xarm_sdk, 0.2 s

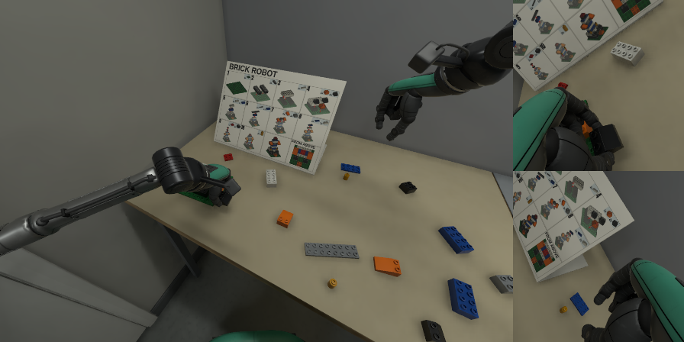R 488 -307 243, 0 -1 -100, 100 10 0, 15, tips 15 25 125, 15 68 125, 6 44 75, -10 40 67, -22 39 60. L 456 77 53, -1 0 -100, -93 37 0, 13, tips 15 -27 124, 16 -68 125, 6 -44 66, -9 -40 58, -21 -40 53. Base. Head -2 40. Camera 124 -4 484, 71 -3 -71, -4 -100 0
right.set_servo_cartesian([488.1, -307.4, 242.7, -180.0, 0.3, 95.6])
right.set_gripper_position(137)
right.move_thumb(14.7, 25.2, 124.7)
right.move_index(14.7, 67.9, 125.2)
right.move_middle(6.4, 43.5, 74.7)
right.move_ring(-10.0, 40.2, 66.6)
right.move_little(-21.7, 39.2, 60.0)
left.set_servo_cartesian([456.5, 76.9, 53.0, 179.8, -0.4, -111.4])
left.set_gripper_position(118)
left.move_thumb(14.9, -27.5, 124.0)
left.move_index(15.7, -68.1, 124.9)
left.move_middle(6.4, -43.7, 65.7)
left.move_ring(-9.5, -40.3, 58.3)
left.move_little(-21.3, -40.3, 53.1)
base.move(0.0, 0.0, 0.0)
head.move(-2.1, 39.8)

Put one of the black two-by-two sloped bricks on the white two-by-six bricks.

right.set_servo_cartesian([488.2, -307.1, 242.9, -179.9, 0.4, 95.6])
right.set_gripper_position(139)
right.move_thumb(14.4, 25.0, 124.7)
right.move_index(14.4, 68.0, 125.1)
right.move_middle(5.5, 43.4, 74.1)
right.move_ring(-10.1, 40.0, 66.9)
right.move_little(-21.5, 39.2, 60.0)
left.set_servo_cartesian([480.7, 105.0, 69.6, 179.8, -0.4, -113.4])
left.set_gripper_position(4)
left.move_thumb(17.1, -50.1, 116.9)
left.move_index(18.1, -46.0, 117.9)
left.move_middle(6.4, -43.7, 64.1)
left.move_ring(-9.5, -41.1, 57.5)
left.move_little(-21.1, -40.8, 52.3)
base.move(0.1, 0.0, 0.0)
